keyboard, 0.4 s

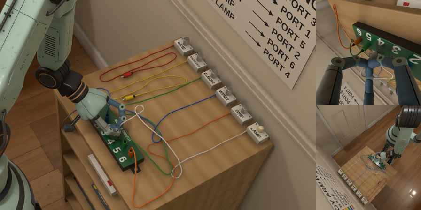R 24 1180 786, 72 64 -25, 1 35 94, 1, tips 0 -8 133, 8 4 130, -7 6 134. Base. Camera 1249, 9 80 60, 99 -11 0

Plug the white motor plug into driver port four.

> f2 e2 l4 x1
